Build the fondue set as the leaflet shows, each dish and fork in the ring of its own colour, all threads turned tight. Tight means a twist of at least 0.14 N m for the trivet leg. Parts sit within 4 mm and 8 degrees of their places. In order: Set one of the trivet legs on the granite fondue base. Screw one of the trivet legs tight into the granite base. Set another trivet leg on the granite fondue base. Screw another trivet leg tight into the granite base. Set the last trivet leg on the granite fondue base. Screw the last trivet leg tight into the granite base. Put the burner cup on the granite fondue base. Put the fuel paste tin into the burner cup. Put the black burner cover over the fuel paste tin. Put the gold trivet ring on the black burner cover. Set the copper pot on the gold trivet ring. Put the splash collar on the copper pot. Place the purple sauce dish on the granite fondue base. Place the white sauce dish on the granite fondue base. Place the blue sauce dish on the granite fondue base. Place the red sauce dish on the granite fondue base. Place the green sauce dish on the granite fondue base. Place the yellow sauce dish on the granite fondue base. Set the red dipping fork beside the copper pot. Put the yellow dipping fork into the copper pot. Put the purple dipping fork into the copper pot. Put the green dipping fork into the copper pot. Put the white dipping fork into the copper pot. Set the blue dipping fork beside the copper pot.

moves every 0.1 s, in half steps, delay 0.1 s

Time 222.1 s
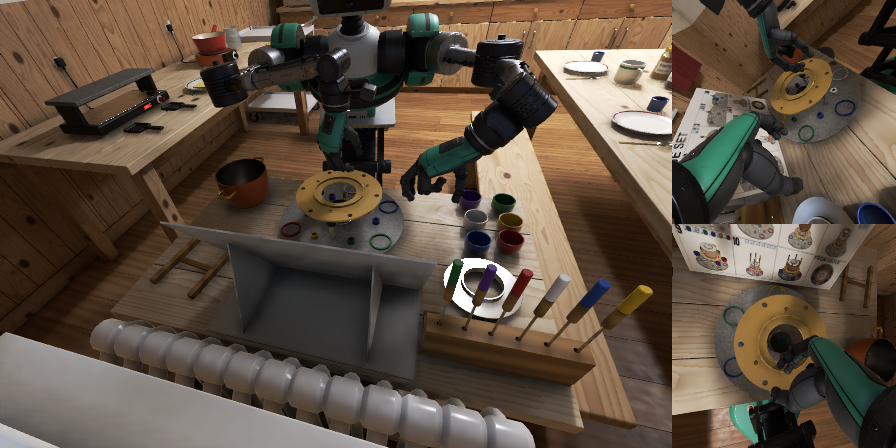C542 R502598419545582536437558448028t515526624i524569625m506568625r490540566l478539559e422560455 L541595374500600500596500474070t515496625i524411625m506411625r490460566l478461560e586556443

R501492503 L499490502e499506504
R501476503e511510502 L499472502497500501500e489512502
R501456503e519510508 L501452503e473502504
R501446503497500501500e523502513 L501442503e459484506
R499446504e525496513 L501444503e451472505
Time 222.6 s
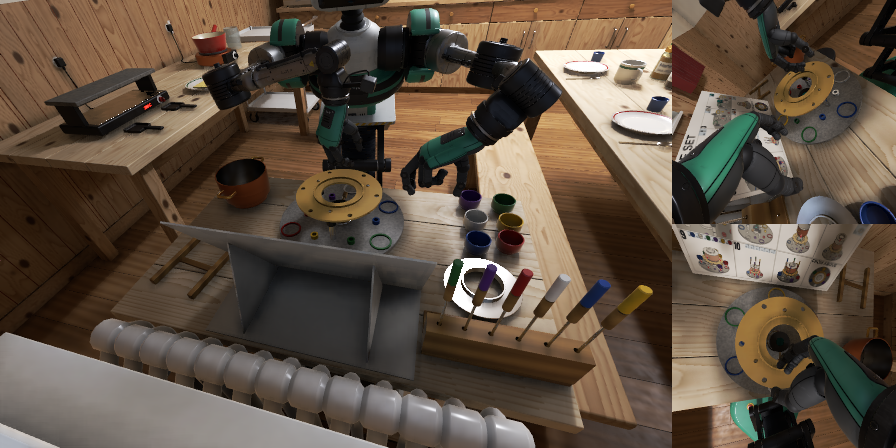C542 R502591419545582536437558448028t515526624i524569625m506568625r490540566l478539559e425560456 L541587374499600499596500474070t515496625i524411625m506411625r490460566l478461560e582556443

R499458502500500500500e523496513 L500458500e452466506
R501470498e524496514 L499470497e451458508
R501480498503500499500e525498517 L499480497e447448510
R500492500e519504515 L498494499501500498500e451454508
R500502500e510506507
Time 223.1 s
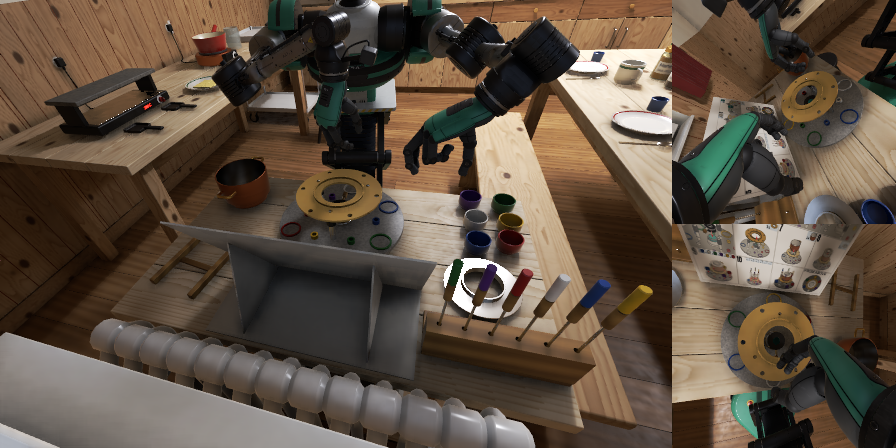C542 R502581419545581536437558448028t515526624i524569625m506568625r490540566l478539559e431559460 L541578374499600500596501474070t515496625i524411625m506411625r490460566l478461560e569544445

hold
L501500496
hold
hold
L503492499498498499500
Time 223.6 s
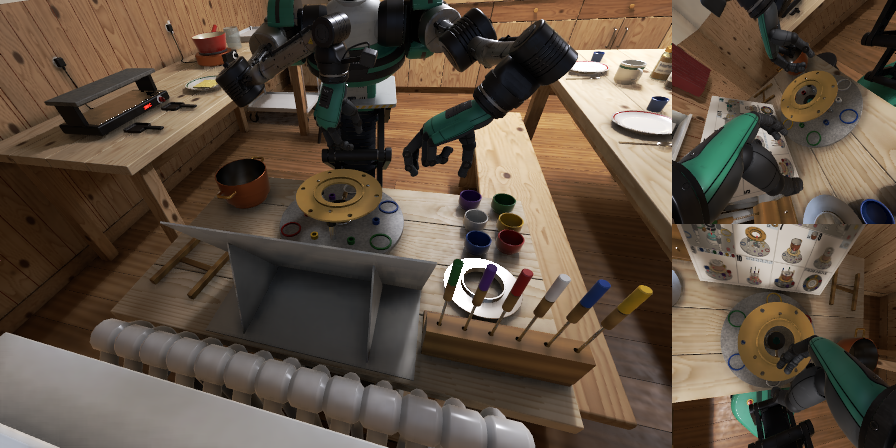C542 R502582419545581537437558448028t515526624i524569625m506568625r490540566l478539559e431560460 L541580374500600500597500474070t515496625i524411625m506411625r490460566l478461560e568544445

L507484490496494499500
L515472479490486500500
L522458471486480500500e537492503
L529450469484474501500e549486507
L531446468483470503500e554480510
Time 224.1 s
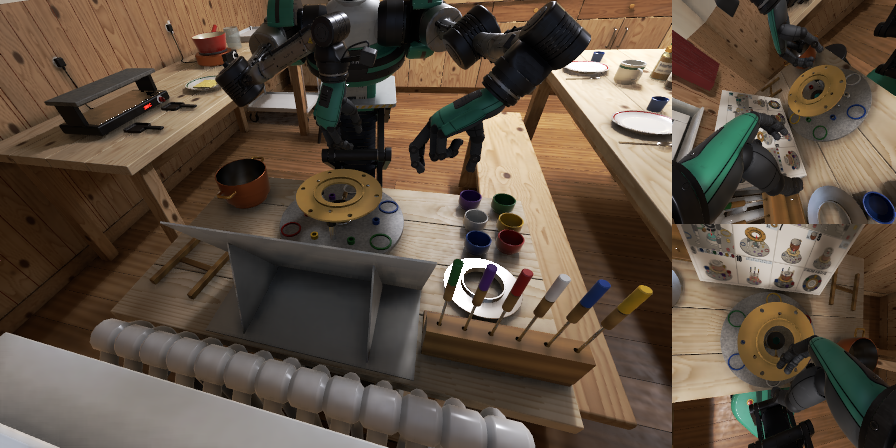C542 R502582419545581536437558448028t515526624i524569625m506568625r490540566l478539559e431561460 L544573369501600493599498485070t515496625i524411625m506411625r490460566l478461560e574542446

L529448472485466507500e560484512
L527456478490466510500e562482519
L529472486497466512500e566484524
L529486493501466516500e568488525
L526500501506466519500e565492525
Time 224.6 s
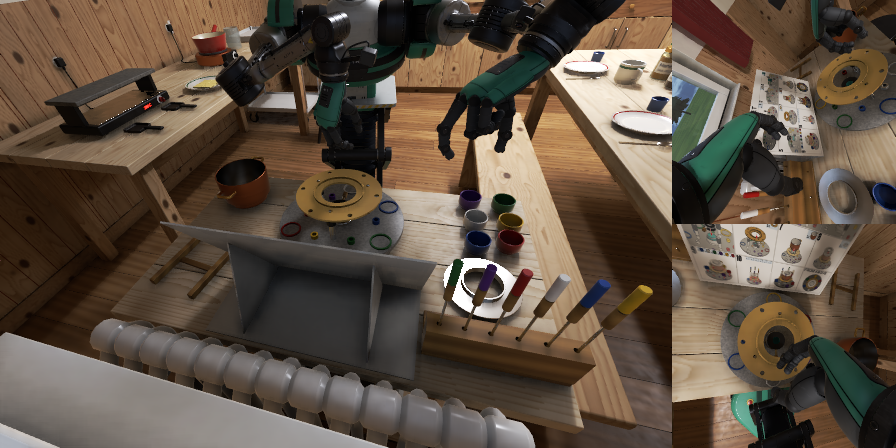C542 R502582419545581536437558448028t515526624i524569625m506568625r490540566l478539559e431560460 L552562363497599484599505515070t515496625i524411625m506411625r490460566l478461560e589537451

L525510505509470518500e557494527
L523514509512474518500e546492524
L520516509511478515500e537496520
L514512507509484511500e526498515
L508506503505492506500
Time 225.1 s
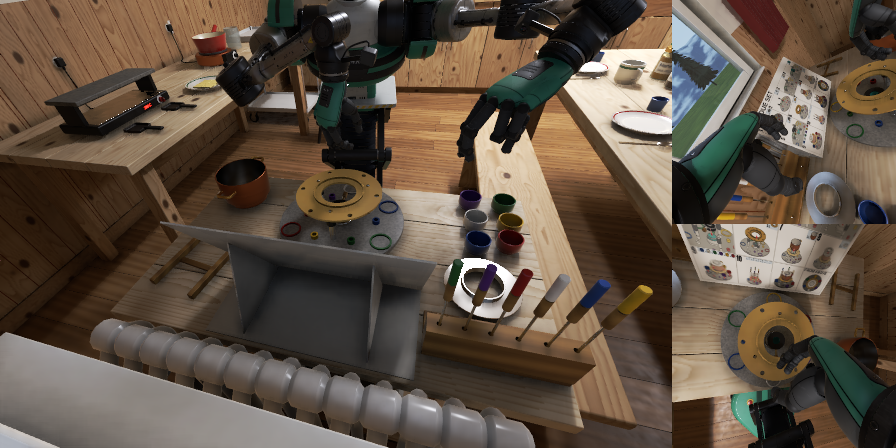C542 R502582419545581536437558448028t515526624i524569625m506568625r490540566l478539559e431560460 L557566365486599492591516539070t515496625i524411625m506411625r490460566l478461560e601536456

hold
hold
hold
hold
hold
R485502504499492502500t500501500i500499500m500499500e482490505
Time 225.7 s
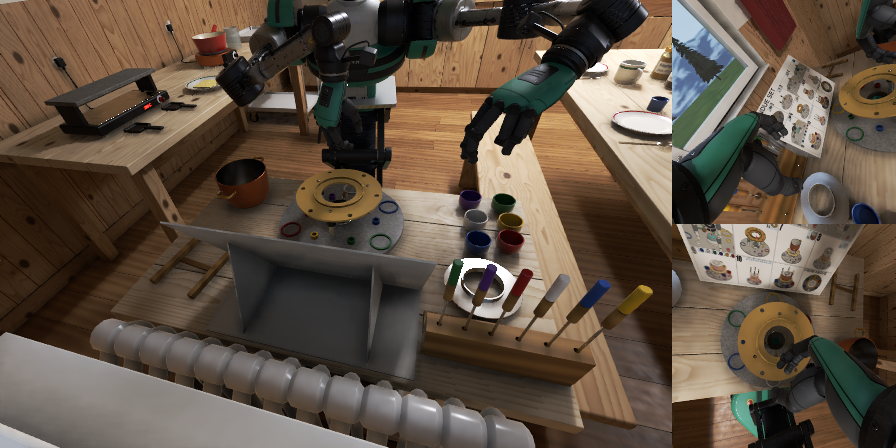C542 R502582419545581536437558448028t515526624i524569625m506568625r490540566l478539559e431560460 L558566365484598493589517541070t515496625i524411625m506411625r490460566l478461560e601536456

R467508506498482503500e462480510 L498500503t500498500i500502500m500503500
R443514509495468504500i500499500e439470519 L485504511t500492500i500508500m500508500
R426518512494454505500e425466528 L469510525t500489500i500512500m500512500
R418518514490444508500e419456537 L444518539t500489500i500512500m500512500
R419520515488436507500e423462542 L424524554499500497500t500490500i500512500m500512500
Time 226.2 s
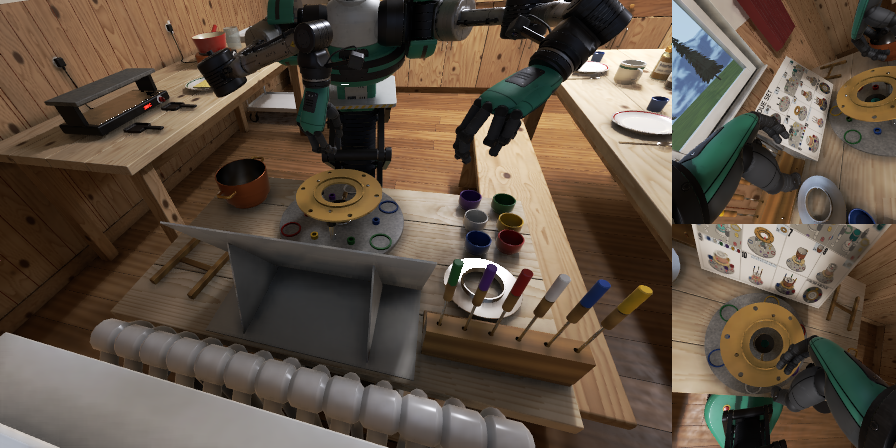C542 R489586422531585543451553431026t515526624i524568625m506567625r490540566l478539559e420555464 L553568368484599493589517541052t515487625i524421626m506420625r490460566l478461560e603536458

R425520514488434504500e431482545 L406532566t500490500i500505500m500510500
R429518515488434504500 L397534572502500497500t500491500i500506500m500505500
R434516515486434503500 L395536576t500498499m500502499
R435516516487434501500 L393534575502500497500t501487497i499511498m500508498r500500498l501499498e497488501
R437516515487434498500 L395536576502500497500t499500500i500501500m500501500r500500501l501500500e487480494
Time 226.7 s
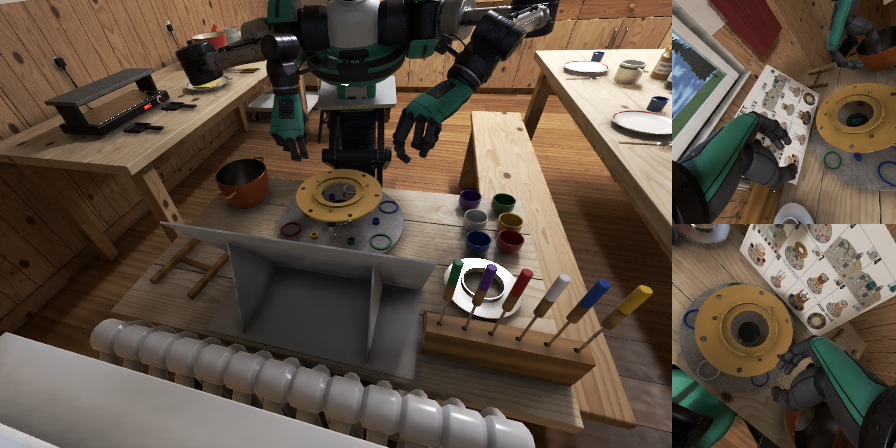C542 R468592426499591541503541409026t515526624i524567625m506567625r490540566l478539559e399552479 L526578387488599494590513542025t515474624i524434625m506433624r490460565l478461559e608536462

R437516515485434497500 L393534575502500497500t501489498i499505499m500504499r500500499l501500499
R438516516486434495500 L393536575502500497500t499504501i500496501m500497501r500500501l500500501
R438516516487434494500 L394536573502500497500
R437516515488434492500 L396534574502500497500e444476472
R437516515488434492500 L396536574502500497500e431470470
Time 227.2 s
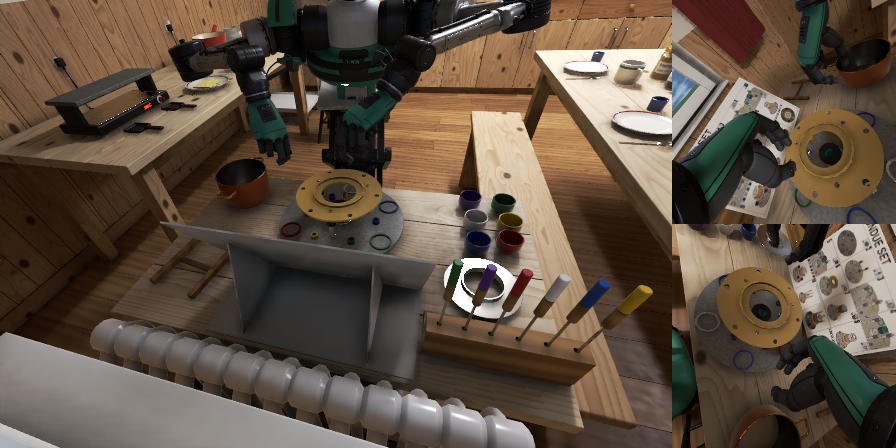C542 R451596429483596524556529423026t515526624i524567625m506567625r490540566l478539559e387553496 L498587406492600496590509542025t515473624i524433626m506433625r490460566l479461559e598531456

R437516515490432490500 L393536575502500497500
R434518515492432487500 L395536576503500495500
R432518514493434485500 L396534574
R429518515495434487500 L394536573501500496500e399494477
R428518516496434488500 L394536573501500496500e390496483
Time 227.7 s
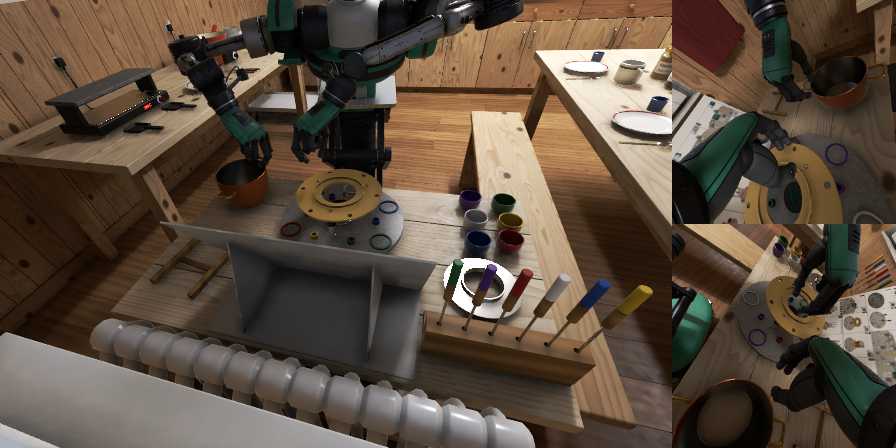C542 R434601432484599506593517467026t515526624i524567625m506567625r490540566l478539559e382552509 L471597425496600498590504543026t515474624i524433626m506433625r490460566l479461559e575526449

R424518516497432486500 L394536573502500497500e390502490
R419520515499432484500 L396536574502500497500
R417522516500434486500 L397536572
R415524517503440488500 L403532567e406554503
R419522515504448491500 L416526559500500500500e425574504
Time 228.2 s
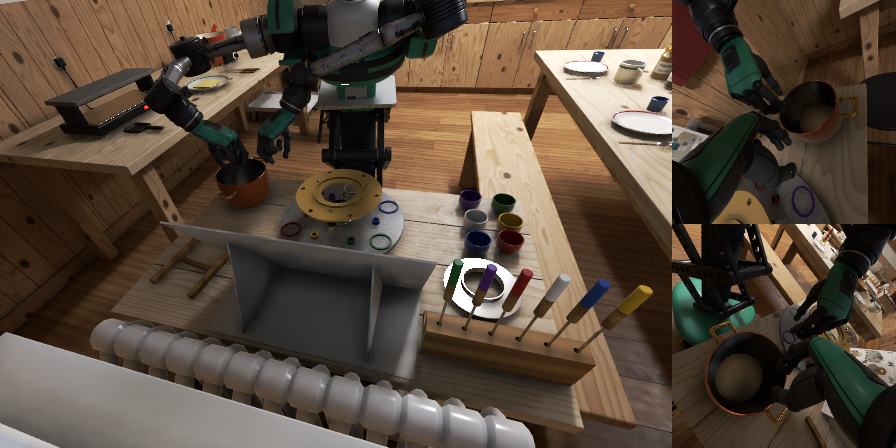C542 R413606436496600498597504523026t515526624i524567625m506567625r490540566l478539559e383554509 L444607444500600499591501542026t515474624i524433626m506433625r490460566l479461559e547532448

R436516512505462493500 L439518543e446574504
R456512508502476497500 L459512528e467556506
R478506504502486501500 L480506515e483538503
R492502502 Le497522501
L500502500500500500500
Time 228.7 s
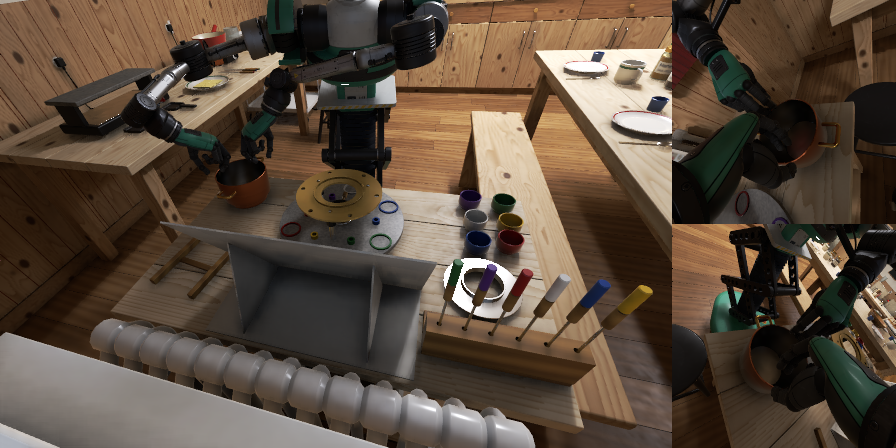C542 R403609438500600500590500543026t515526624i524567625m506567625r490540566l478539559e384556505 L435610451500600499591500542026t515474624i524433626m506433625r490460566l479461559e540545449

L501498498
hold
hold
hold
R500510500 L500510500e500516500
R500526500 L497522501e499530502
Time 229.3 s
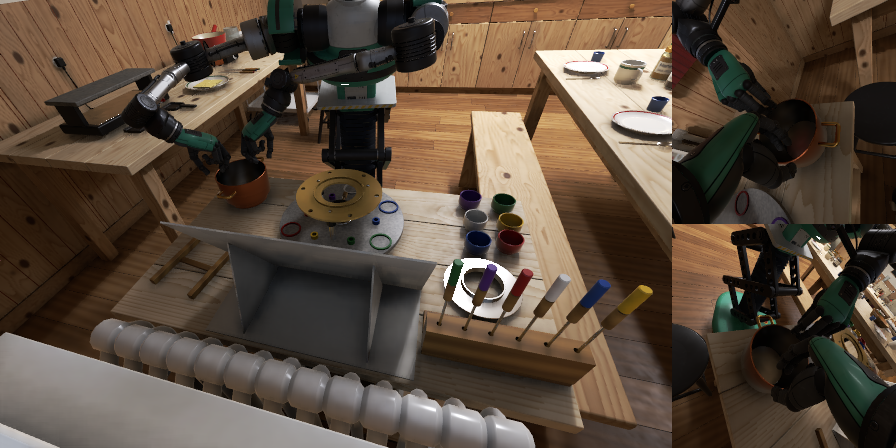C542 R403609437500600500591500543026t515526624i524567625m506567625r490540566l478539559e384556505 L435610451500600500591500542026t515474624i524433626m506433625r490460566l479461559e540545449

R498540499 L497536501e501544503
R498544499t500502500i500497500m500498500 L497540501t500497500i500503500m500502500e502550504
R499540502t500504499i500498500m500499500 L500536500t501493499i500504499m500503499e502548504
R501530503t501513496i499494498m500495498r500500498l501500498 L500526500t500498500i500502500m500502500e504534505
R502516501t500503500i500498500m500499500r500500499l501500500 L502514501t501494499i500504499m500503499r500500499
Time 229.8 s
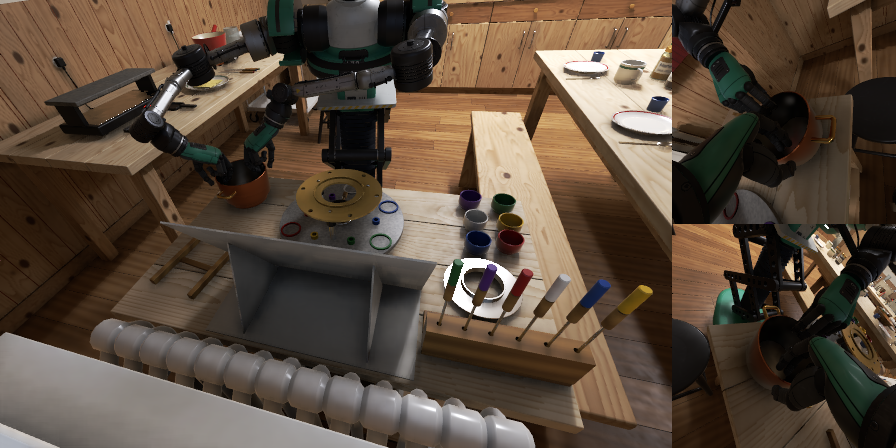C542 R403620437500600500591500542018t515532623i523564625m506565624r490540566l479539559e385559504 L434619451500600500591500542019t515470624i524436625m506435625r490460566l479461559e540557450

Rt500507498i500496499m500496499r500500498l500500499 Lt501487496i499507498m500506498r500500497l500500497
Rt501512496i499494498m500494498r500500497l500500497 Lt500502500i500499500m500499500r500500501l501500500
R500498500t500495501i500500501m500499501r500500501l500500501 Lt499506502i500499501m500500501r500500501l500500501
Ri501500502m500499502 Li501501501m500502502
Ri501500502m500499502 Lt500503501
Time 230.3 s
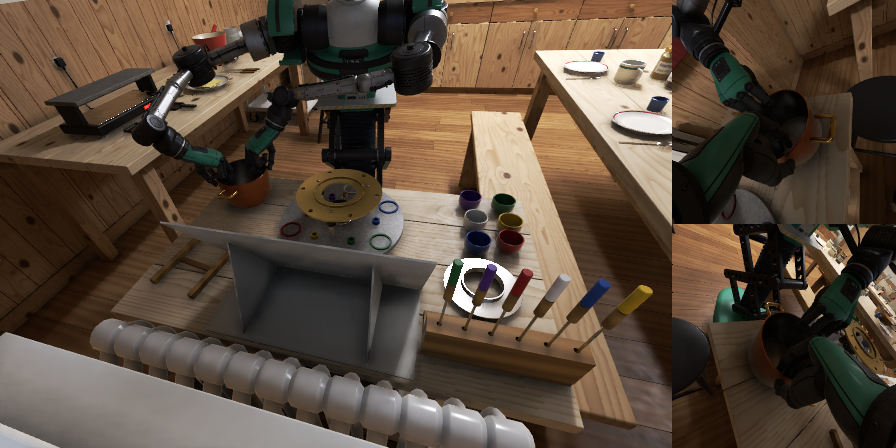C542 R403621437500600500591500542014t516532623i523561625m506561625r490540565l479539559e385559504 L434620451500600500591500542017t515470624i524438625m506438625r490460566l479461559e540558450

Ri500495500m500496500 Li500505500m500505500
Ri500494500m500495500 Li500504500m500506500
Ri500494499m500495500 Li500505500m500505500
Ri500494499m500495500 Li500505500m500505500
Ri500495500m500495500 Li500505500m500505500
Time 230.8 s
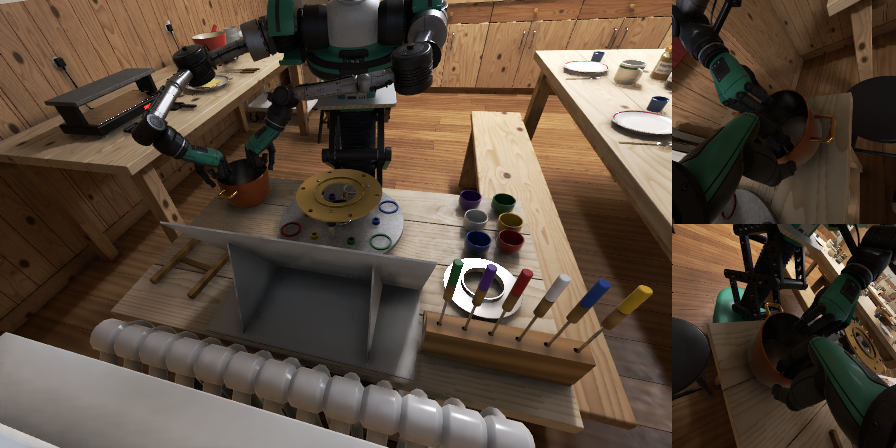C542 R403620437500600500591500542010t515529624i524554625m506555625r490540566l479539559e385559504 L434620451500600500591500542011t515471624i524445625m506445626r490460566l478461560e540558450

Rt500505499i499498499m500499499 Lt500495499i499501499m500502499
Rt501517495i498493496m500494496r500500498l500500498 Lt501482495i498506497m499507496r500500498l501500498
Rt503528489i496487493m499489492r500500497 Lt500495500i500502500m500501500r500500501l501500500
Rt504530485i496484492m499486491r500500497l501500497 Lt500501501i501499501r500500501
Rt504528486r500500497 Lt501488496i499504498m499507496r500500499l500500499
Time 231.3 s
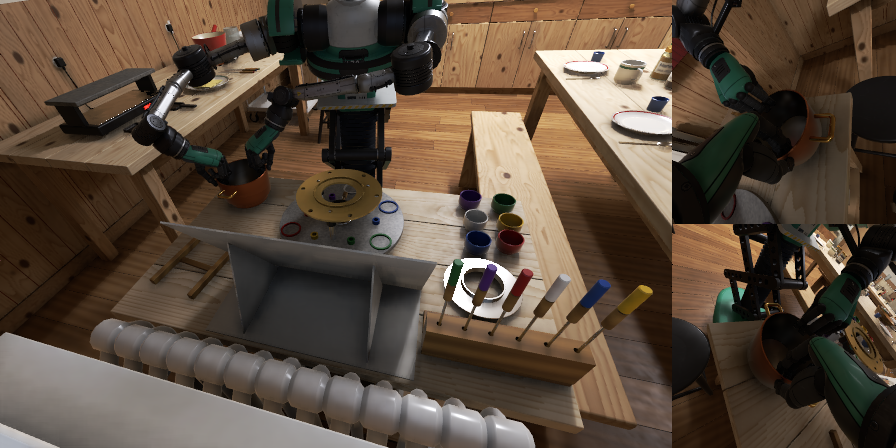C542 R403621437500600500591500542000t516538622i523551624m506551623r490540564l479539558e385559504 L434620451500600500591500542002t515466624i523449625m506449625r490460566l479461559e540558450

Rt504528486i496483492m499486492r500500497l501501498 L500500500t503473488i497511494m499514491r500500497l500500497
R500494500m501485492r500500497l500500498 L500496500t504467483i496514492m498516489
R500480500m500486492r500500497l500500498 L500480500t505469484i497512493r500500497l501500497e504508501
R500460500t503529485i494484492l500500498 L500458500t505468484i496513494m499517490r500500497e508512498
R507434497r500501497l500501498e496478502 L506434499r500500497l501499498e512504496
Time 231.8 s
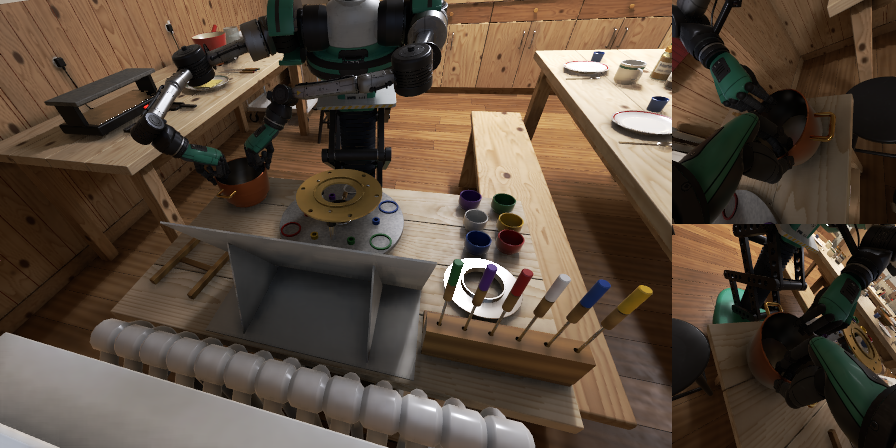C542 R403618437500600500591500542000t516537622i525550625m506550624r490540559l479540554e385558504 L434618451500600500591500542000t516463623i526451623m507450624r490460562l479461556e540559450

R515418496500500500500 L513414495r500500497l500500498
R524406490 L522406489500498500500
R535412485m498487492r499501499l500501499 L532412485i499514493m497517489r500499497l500500498
R547422477500498500500 L545422480500498500500
R558432472 L557432474
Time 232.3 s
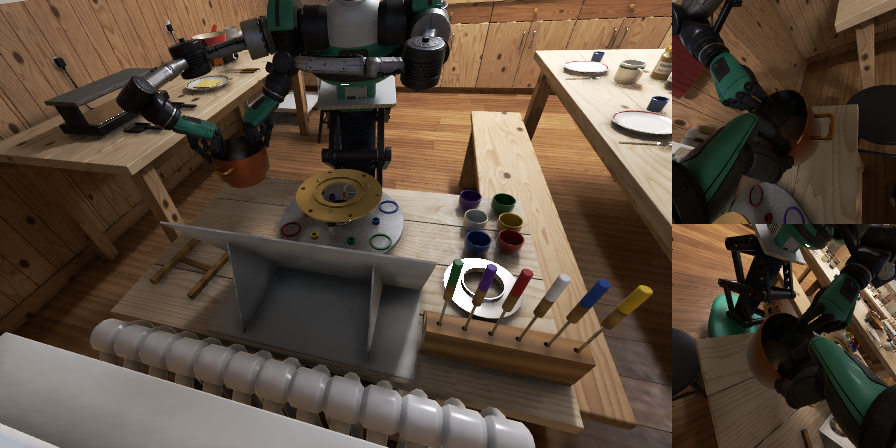C542 R408598434500600500591500542000t515538622i522550625m507550624r490541557l478541552e385554503 L439598449500600500590500543000t516463623i523452624m507450625r490459558l479460552e545555448

R570446465r500502499l500501499 L569446467500498500500t503468484i496511494r499499499l500499499
R576458463500498500500e523494453 L575458464e572480491
R582472462e528496449 L579470462501498498500e577490494
R583480460e531498448 L582478462m498517489r500499499l500499499e577506502
R585490461e535502449 L582488462e579512505
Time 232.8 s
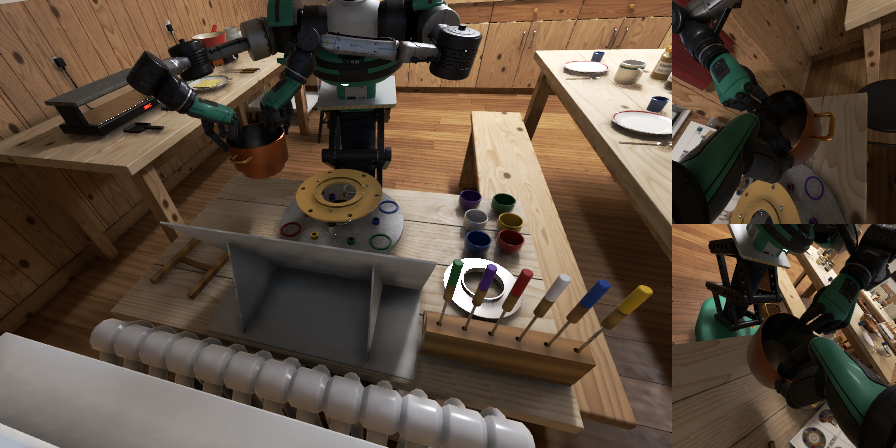C542 R429587424500600500590500544000t515538622i522550625m506550624r490543556l478542551e392553489 L460586439500600500590500544000t516463623i522451624m506450625r490458556l478459551e566551445

R585492461500498500500e538502448 L583492460500498500500e580506511
R585494461e543502447 L583494460e577504514
R586494460e548500448 L583494460500496500500e575502518
R586494460e551498450 L583494460e573500521
R585494461497498501500e556498451 L583494460t502468484r500499500
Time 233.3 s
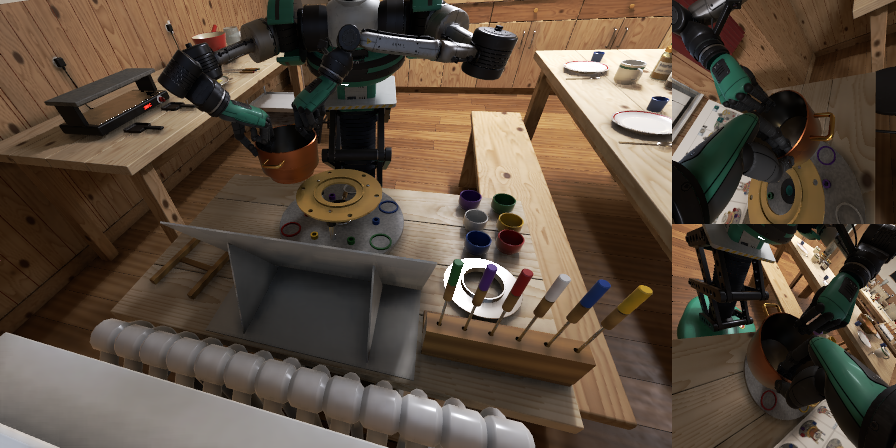C542 R448586414500600501589500545000t515538622i522550624m506550624r490543556l478542551e401553478 L479585430499600500589501546000t516463623i522452624m506450625r490458556l478458551e583552448

R585498461e559496453 L583496460
R585500461e563494454 L583498460501498498500
R583504460e568498457 L582504462
R578506464e568496462 L576506463500498500500
R560514473e553498473 L558512472
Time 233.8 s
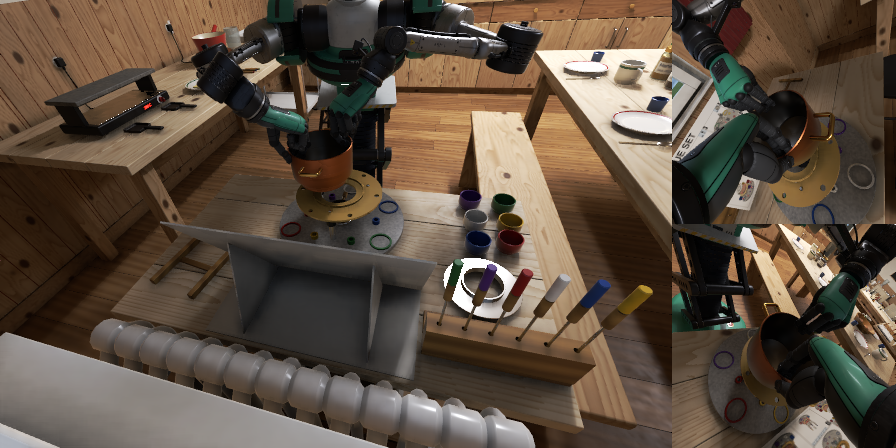C542 R472587403499600501589500546000t515538622i522550624m506550624r490543556l478542551e420552463 L502586419500600500589500546000t515463623i522452624m506450625r490457556l478458551e603553457

R537516484498498499500 L537516482
R517512492 L516512491i498510495m498518488
R504504498
hold
hold
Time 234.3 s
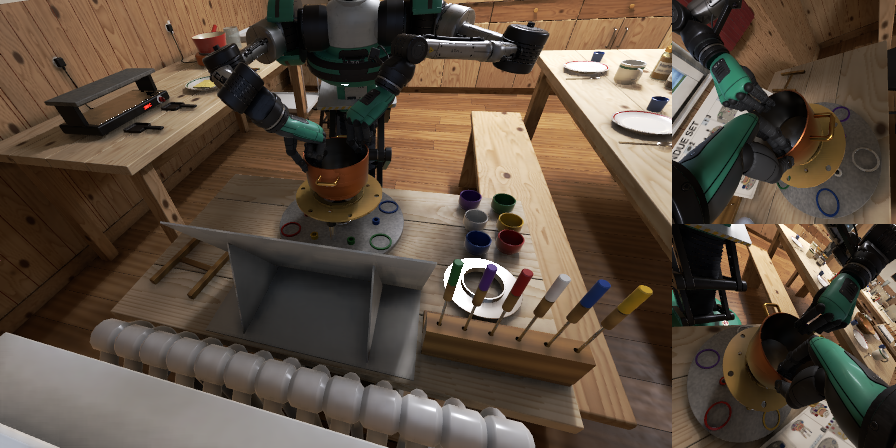C542 R477589400500600500588500547000t515538622i522550624m506550624r490543556l478542551e425552461 L507589416499600500589501546000t515463623i522452624m506450625r490457556l478458551e606554460

hold
R499502504499504502500 L501502498500502500500
R498508506501508503500 L502508497502506501500
R498514506502510501500 L501514496502508501500
R498516503502508501500 L501516496502508501500
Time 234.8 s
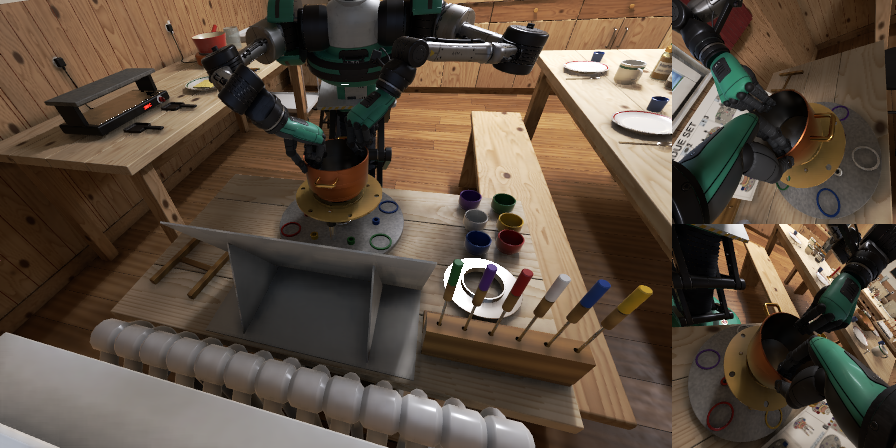C542 R477591401499600501590500543000t515538622i522550624m506550624r490543556l478542551e424553462 L508591415499600501590501543000t515463623i522452624m507450625r490457556l478458551e606555460

R498514503 L501514498
R501512503 L500512500
R501506503 Lt501468484i498509496
hold
hold
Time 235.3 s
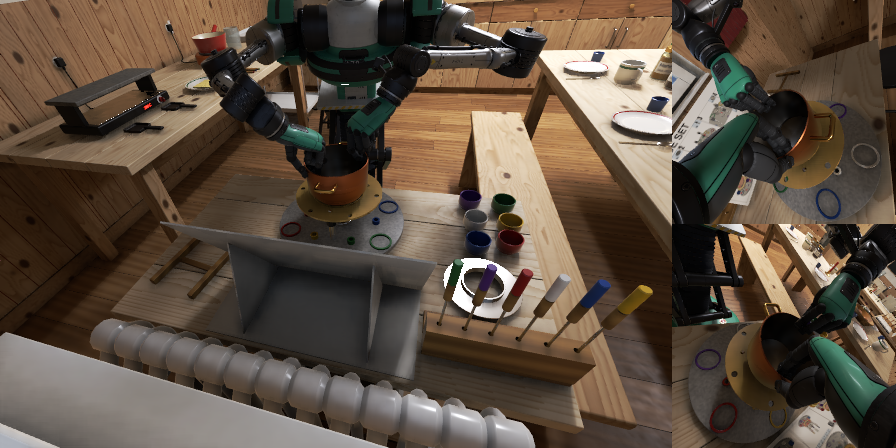C542 R476594401499600501591501541000t515538622i522550624m506550623r490543556l478542551e423555462 L508594415499600501591501541000t515463623i522451624m507450624r490457556l478458551e606556460

L500500500
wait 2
R502504501t502516494i499492497m499494497 L500504500t500483493i499505498m499510494
Rt501500500i500499500m500499500 Lt500501500i500501500m500501500
Rt500499500i500501500m500501500 Li500499500m499499500
Rt500499500i500502500m500502500 Lt500501500i500498500m499498500
Rt500499500i500503500m500503500 L502502501t500501500i500497500m499498500
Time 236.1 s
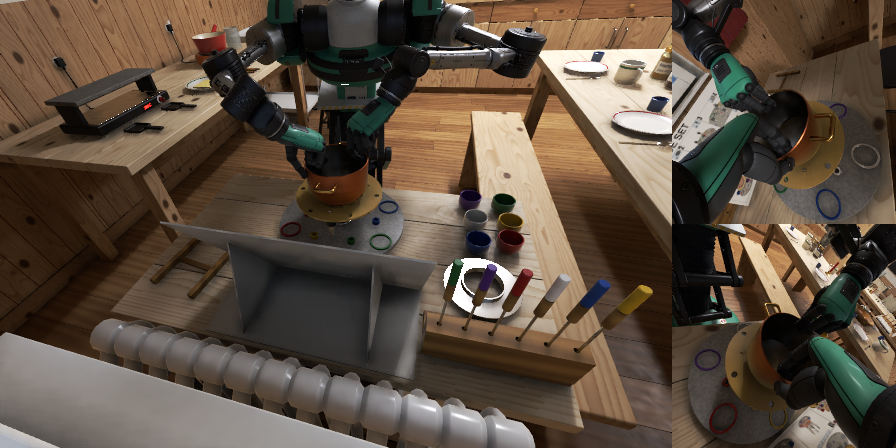C542 R477594401499600501591501541002t515535623i522552625m506551624r490543556l478542551e423555462 L508594415499600501591501541001t515466624i523450624m507449625r490457556l478458551e606557460

Ri500503500m500503500 Lt500502500i500497500m500497500
R499498502t500492500i500511500m500511500r500498504l501498502 Lt500508500i500489501m500487500r500502503l500501503
Rt500492501i501511500m500511501r500499504l500499502 Li501488501r500503504
Rt500494501m500509501r500498507l500499504 Lt500503501i501490501r500500505l501502506
Rt500499501i501504501m500504501l500499503 Lm499497501r500501504l500501503
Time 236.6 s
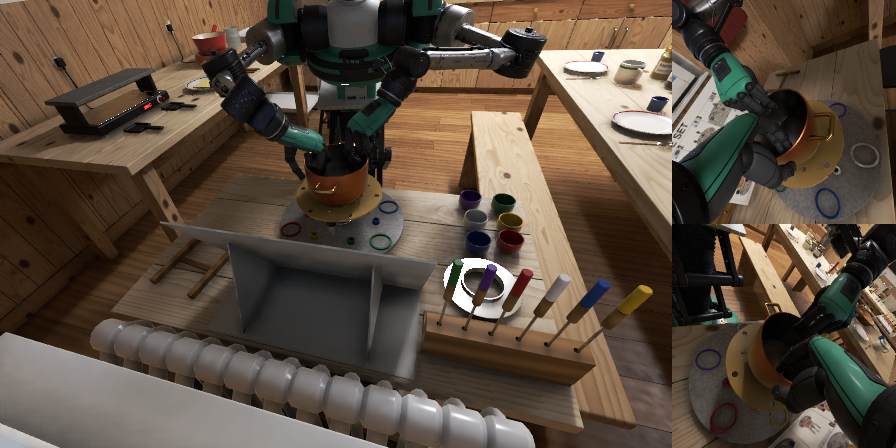C542 R476595401499600501591501541022t515527624i523563625m506564624r490541560l478541553e423555462 L508594415499600501591501541022t515473624i523437625m507436625r490459560l478460554e606557460

R500490500t500502501r500500503l501498504 L500488500r500500502
R500472500r500500502l501499503 L500472500i500499500r500500502l500500502
R490454500500504500500t500501500r500500502l501499504 L502450497500498500500t500505500i500494500m500495500r500500502
R473440501500512500500l500500502 L510430490500494500500t500510500i500489500m500489500
R440452503498526499500r500500501e446482526 L530440467500484500500t500515500i500485500m500485500r500500502l501500502
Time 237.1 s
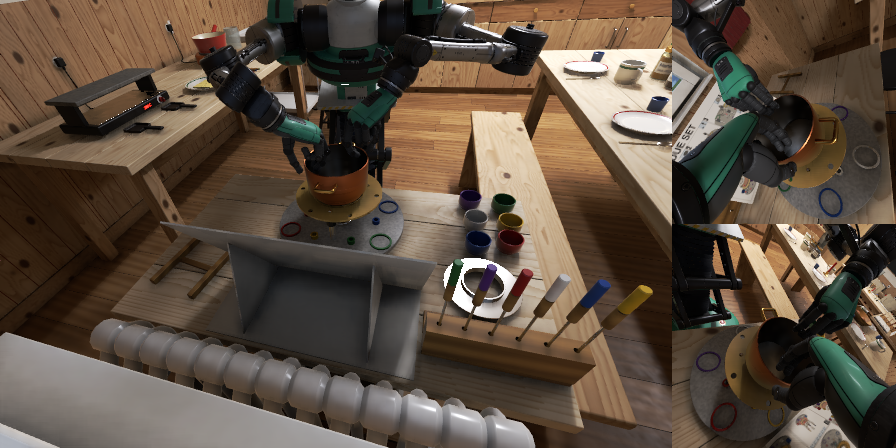C542 R474586401499600501593501538022t515528624i523565626m506565625r490541565l479539559e421552463 L509585414499600501590501543032t515476625i524430625m506430626r490459564l478461558e605554459

R402484505498542499500e414496550 L559474436500476500500t500517500i500483500m500483500r500500502
R375512506498554499500e399508569 L579512413501468498500t500518500i500483500m500483500
R369522507500560500500 L585538408499462497500t500518500i500483500m500483500
R376526507500558500500 L585550408498458499500t500517499i500485500m500483500
R389528506500550500500 L585552408498456499500t500514498m500486499e510506510
